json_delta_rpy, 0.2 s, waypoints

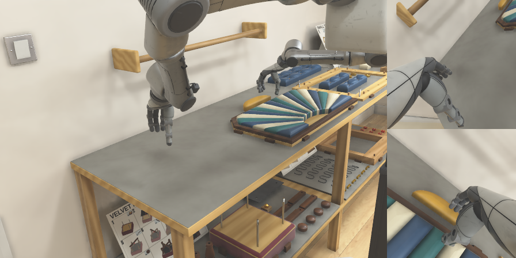R 612 -372 896, 3 -1 -100, 100 4 3, 67, tips 12 10 134, 25 93 136, 6 93 136, -12 93 132. L 481 399 973, 0 0 -100, -91 42 0, 104, tips 9 10 133, 25 -112 135, 6 -113 135, -11 -113 131. Base. Camera -320 1060 1403, 66 -65 -38, -72 -69 -7

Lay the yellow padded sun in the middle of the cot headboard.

{"right": {"position": {"x": 41.9, "y": 21.5, "z": -1.7}, "rotation": {"roll": -0.4, "pitch": -1.8, "yaw": 0.9}, "grip": 0.66, "thumb": {"thumb_x": -0.4, "thumb_y": -0.3, "thumb_z": 0.0}, "index": {"index_x": 0.0, "index_y": 0.3, "index_z": 0.0}, "middle": {"middle_x": 0.0, "middle_y": 0.3, "middle_z": 0.0}, "ring": {"ring_x": 0.0, "ring_y": 0.3, "ring_z": 0.0}}, "left": {"position": {"x": -0.3, "y": 0.1, "z": 0.1}, "rotation": {"roll": -0.1, "pitch": 0.0, "yaw": 0.0}}}
